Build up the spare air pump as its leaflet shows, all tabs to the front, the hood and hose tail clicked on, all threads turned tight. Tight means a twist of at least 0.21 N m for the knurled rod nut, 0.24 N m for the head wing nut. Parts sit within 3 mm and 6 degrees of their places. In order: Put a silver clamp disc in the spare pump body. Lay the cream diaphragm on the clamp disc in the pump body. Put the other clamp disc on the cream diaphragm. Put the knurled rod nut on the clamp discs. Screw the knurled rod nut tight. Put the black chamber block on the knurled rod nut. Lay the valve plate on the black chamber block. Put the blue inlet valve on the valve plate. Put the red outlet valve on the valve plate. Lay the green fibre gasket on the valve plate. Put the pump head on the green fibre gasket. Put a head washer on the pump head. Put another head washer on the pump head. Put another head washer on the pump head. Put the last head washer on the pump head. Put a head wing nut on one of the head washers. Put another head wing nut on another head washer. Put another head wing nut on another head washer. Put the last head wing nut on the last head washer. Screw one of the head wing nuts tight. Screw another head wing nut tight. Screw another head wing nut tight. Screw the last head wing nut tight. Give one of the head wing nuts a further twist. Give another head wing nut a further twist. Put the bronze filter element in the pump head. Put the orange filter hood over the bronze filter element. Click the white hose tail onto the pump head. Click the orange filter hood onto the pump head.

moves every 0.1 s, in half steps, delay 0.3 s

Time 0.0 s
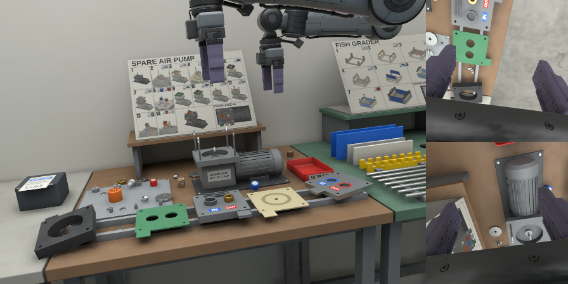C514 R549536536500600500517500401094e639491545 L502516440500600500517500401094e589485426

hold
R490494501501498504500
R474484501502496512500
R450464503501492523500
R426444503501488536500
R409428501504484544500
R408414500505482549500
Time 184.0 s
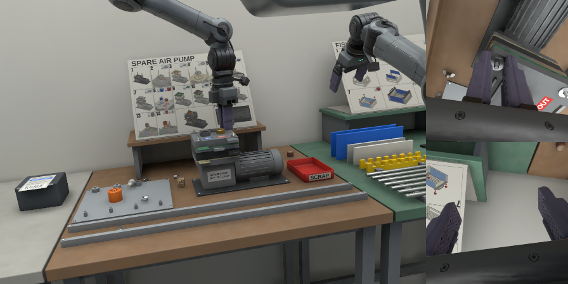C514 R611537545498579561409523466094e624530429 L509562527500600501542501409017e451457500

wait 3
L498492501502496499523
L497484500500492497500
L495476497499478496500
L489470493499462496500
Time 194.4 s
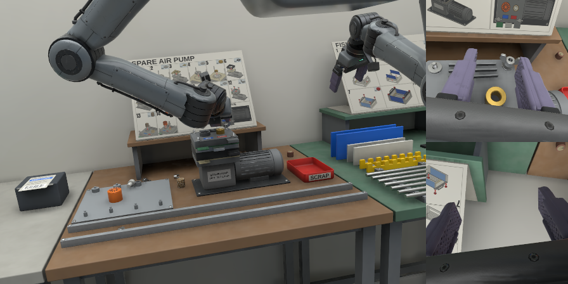C514 R611537545498579561409523466094e623530430 L503552521507543590600497494048e428495447

L419520411475488495500
L421524410476488497500
L421528410476490497500
L422536412476490497500
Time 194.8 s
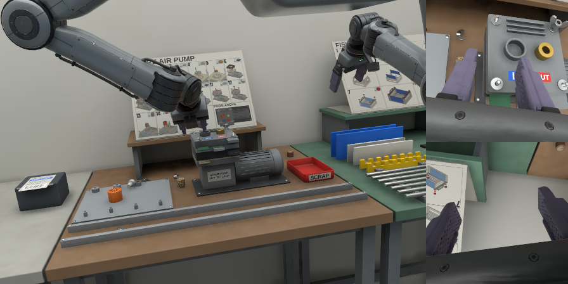C514 R611537545498579561409523466094e623530429 L483554499501563577600493505048e416477432

L420540413475488498500
L424548415475488498500
L429556416477488498500
L432564421476486500500
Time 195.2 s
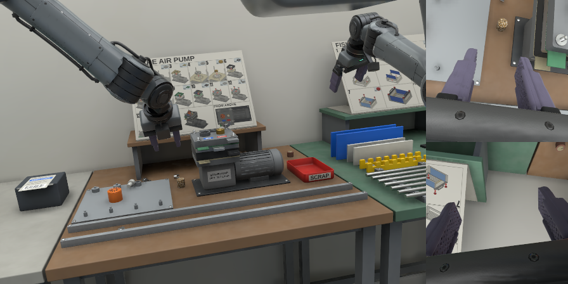C514 R611537545498579561409523466094e623530429 L465561479496576564599492515048e412458416

L435570427476486500500
L441576434477488501500
L451576442479488500500
L465560459484490500500
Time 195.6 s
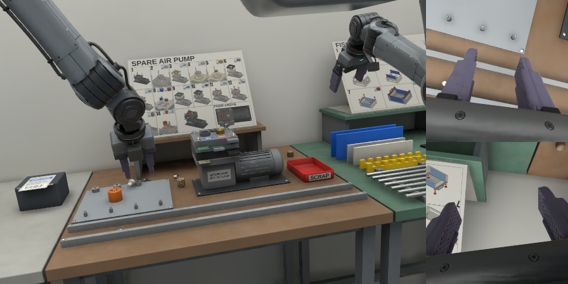C514 R611537545498579561409523466094e623530429 L449573460492587549596495526048e412450410

L479540476490494501500
L491520487493498501500
L497506497
hold
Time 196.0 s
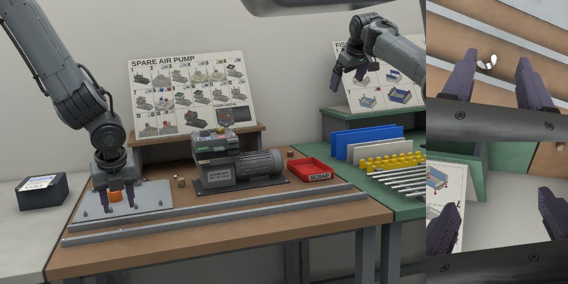C514 R611537545498579561409523466094e624530430 L438588448488593535594499535048e412455413

hold
hold
hold
L498516501
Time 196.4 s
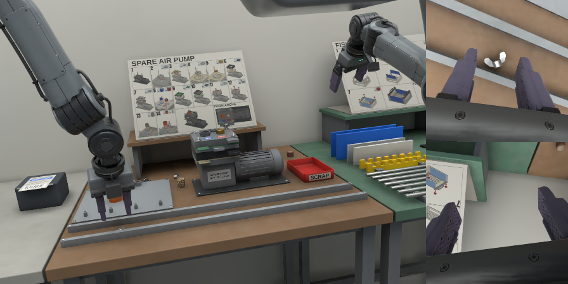C514 R611537545498579561409523466094e624530429 L437591446488594532593500536048e412457414

L498532504500500497500
L500542506
L497542505
L498532504
L500518503500498500500
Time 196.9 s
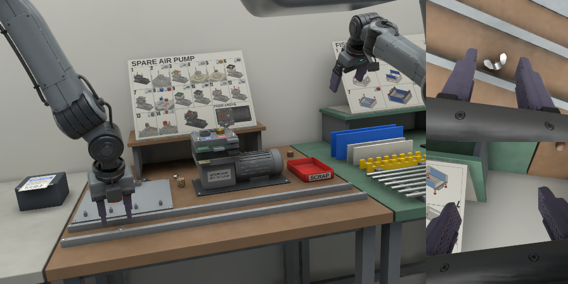C514 R611537545498579561409523466094e624530429 L437593446488594532593500536048e412460416

L500508500
hold
hold
hold
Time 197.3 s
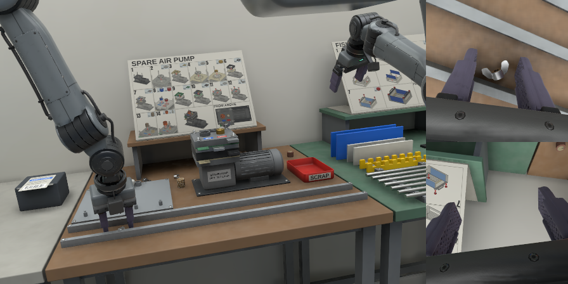C514 R611537545498579561409523466094e624530429 L436601448489594532593499536048e413466420

L500500500500500500460
L498500501500500500460
L498500501500500500460
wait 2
L502500499500500500464
hold
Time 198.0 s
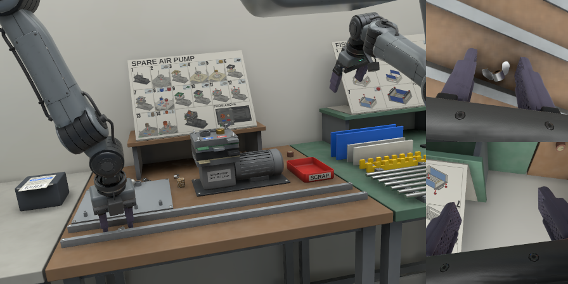C514 R611537545498579561409523466094e624530429 L436602448489594532593499537048e413466420

hold
hold
hold
hold
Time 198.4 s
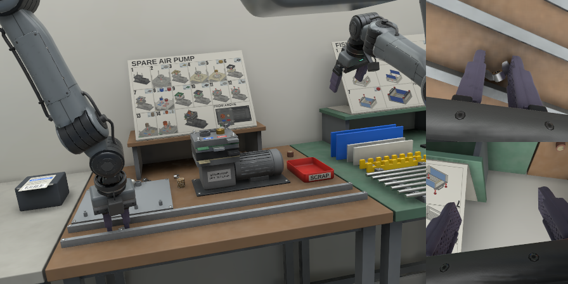C514 R611537545498579561409523466094e624530429 L436602448489594532593499537030e413466420

hold
L500492500
L503482500
L503468510
L509460529
L514462562
L519470589502502499500
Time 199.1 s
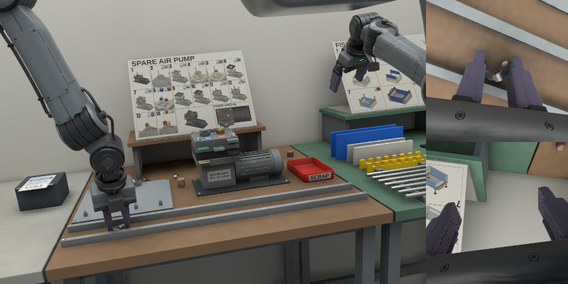C514 R611537545498579561409523466094e624530429 L437599448489594532593499537030e413465419

L522482605
L523490610500502500500
L522498612
L520504609500502503500e506536563
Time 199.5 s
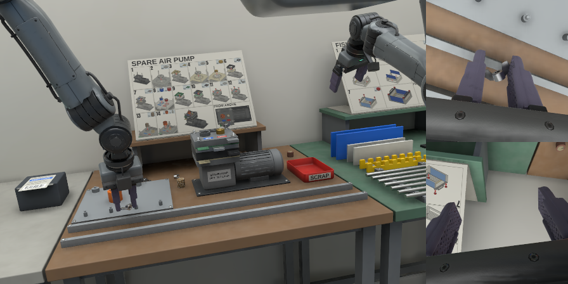C514 R611537545498579561409523466094e624530429 L440592463489594532593498536030e412460418

L517510591e509534563
L513516568e510528552
L507516539
L503514516
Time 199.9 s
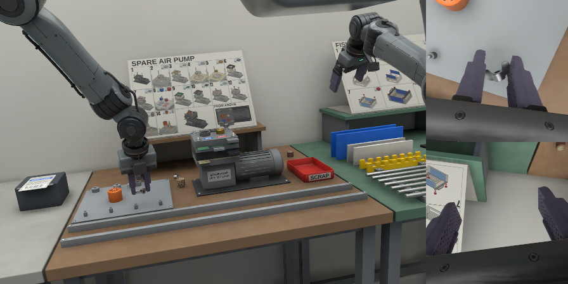C514 R611537545498579561409523467094e624530429 L444592487489594533594499534030e413467429

hold
hold
hold
hold
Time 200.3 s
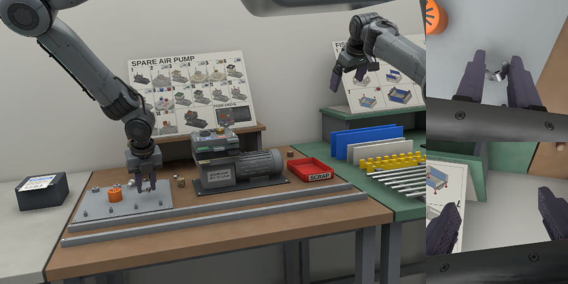C514 R611537545498579561409523466094e624530429 L446595494489594532594500534030e414471437

L500508500
L500516500
L502522499
L500524497
L500520500
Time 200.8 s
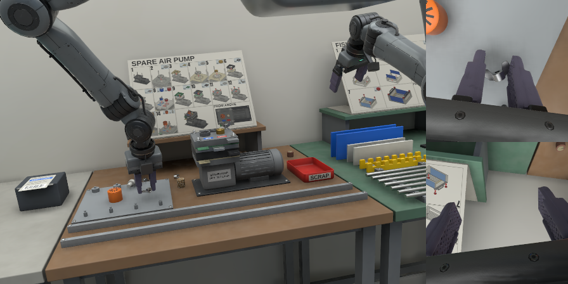C514 R611537545498579561409523466094e624530429 L446596494489594532594500535030e415472437

L500512500
L500504500
hold
hold
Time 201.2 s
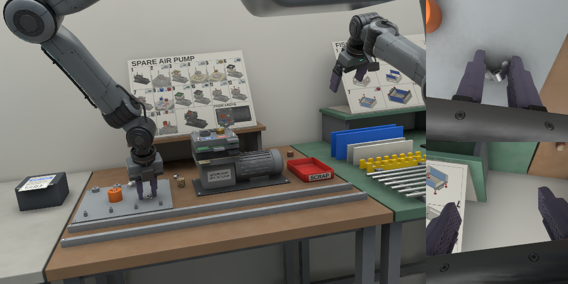C514 R611537545498579561409523466094e624530429 L446600494489594532594499534030e416475439

L500502500500500500512
hold
hold
hold
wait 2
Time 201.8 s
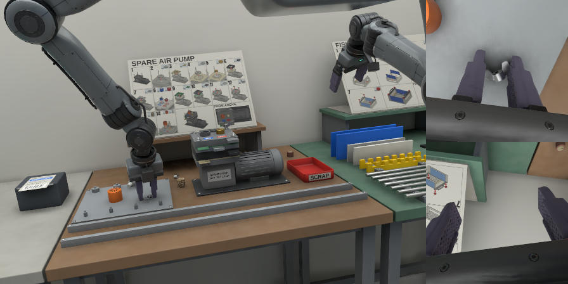C514 R611537545498579561409523466094e624530429 L446601494489594533594499535030e416475439

hold
hold
L502494499499500498508
L502486499497496497500
L500474500492486491500
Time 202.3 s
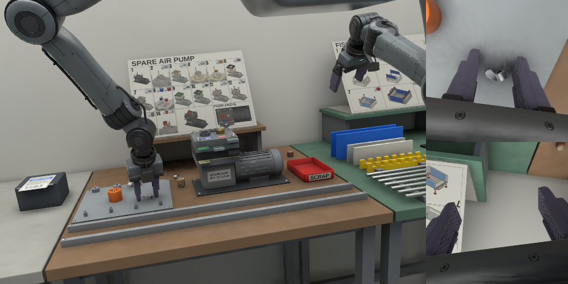C514 R611537545498579561409523466094e624530429 L446601494489594533594500535042e416475439

L500468500484474485500
L501468502476462478500
L502474499471452475500
L500480497466450476500
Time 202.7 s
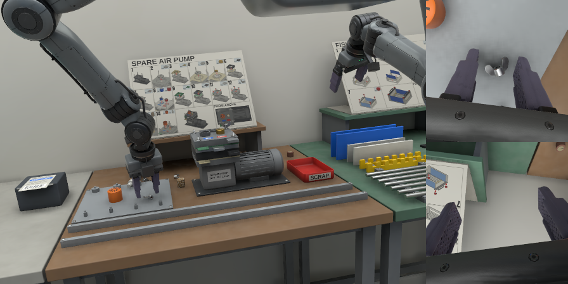C514 R611537545498579561409523466094e624530429 L446598494490595529592497539044e415473438

L502486496467456480500
L503492497476466487500
L502498499484478493500
L499500498492490497500
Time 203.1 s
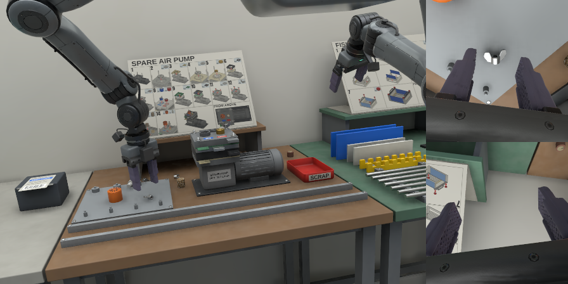C514 R611537545498579561409523466094e624530429 L446592494503600505570495571050e415471442

hold
L500500500
hold
hold
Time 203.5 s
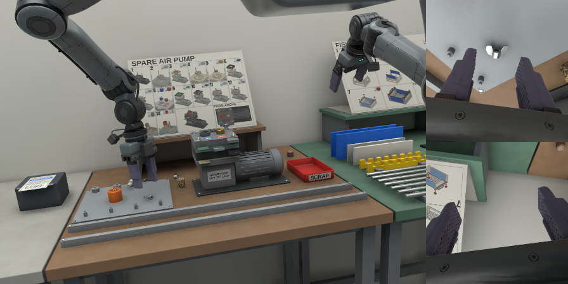C514 R611537545498579561409523466094e624530429 L447591493508600495559499580050e416473446

hold
L499516498498500501500
L499532498496500501500
L502542499496500501500
L500544500e514518525
L499534498498500501500e510514518
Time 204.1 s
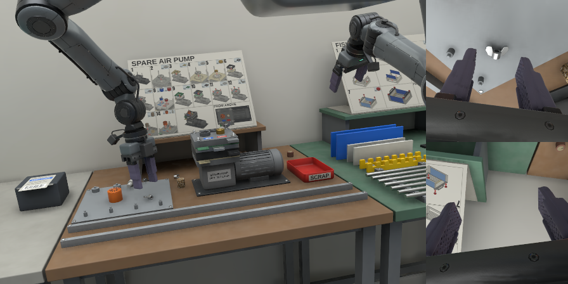C514 R611537545498579561409523466094e624530429 L446592493508600495560500580050e417473447

L498518501
L500508500
hold
hold
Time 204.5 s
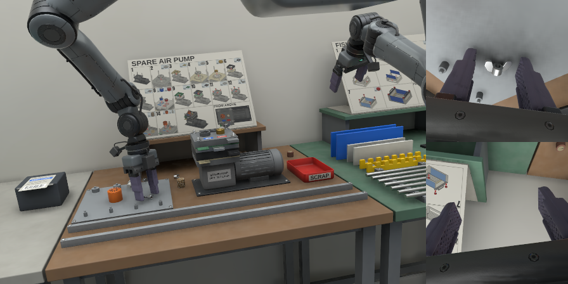C514 R611537545498579561409523466094e624530430 L446601493507599492560502580050e420478452

L500502500500500500478
hold
hold
hold
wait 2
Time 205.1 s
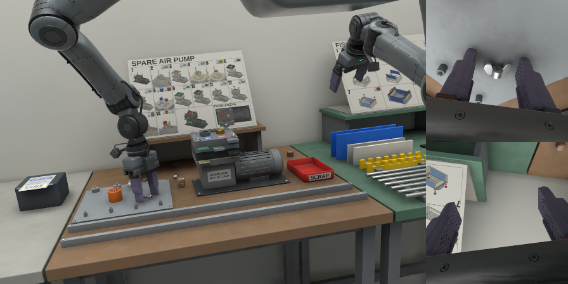C514 R611537545498579561409523466094e623530430 L446602493507599493560502580049e420478452

hold
L499502498498500501493
hold
L499502498500500500504
hold
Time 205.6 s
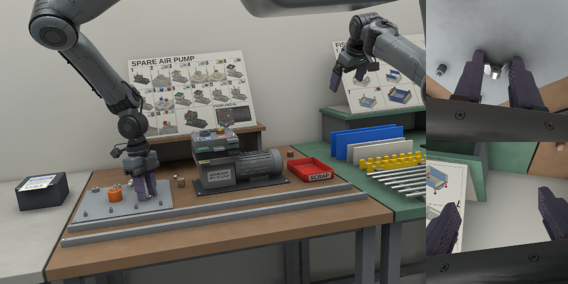C514 R611537545498579561409523466094e623530430 L447602493507599493560502580032e420478452

hold
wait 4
L499494498
L500480500500500500500
L504456505506504498500
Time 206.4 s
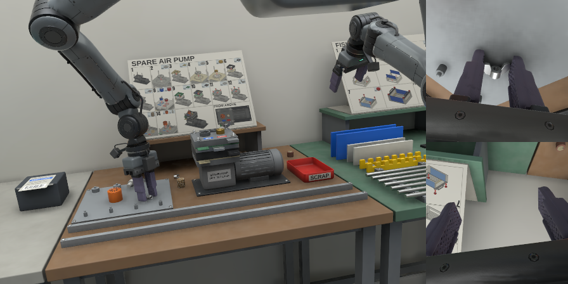C514 R611537545498579561409523466094e623530430 L446602493507599493560501580032e420478452

L510434505512510495500
L521414506520518493500
L533400508531524490500
L547400509538530489500
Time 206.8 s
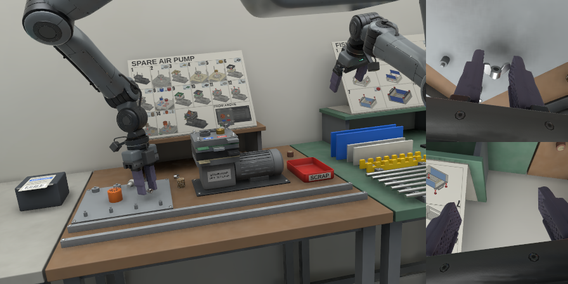C514 R611537545498579561409523466094e623530430 L447595494508600496562499579032e418476449

L559402510543534489500
L571408513549536492500
L583416514554536496500
L594428514558536497500
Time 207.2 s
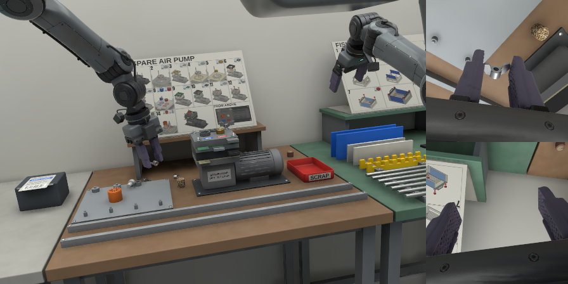C514 R611537545498579561409523466094e623530430 L456573495516597517575477562032e412463434

L601438514562536502500
L601452514563534506500
L600464512563530509500
L594476512564526514500
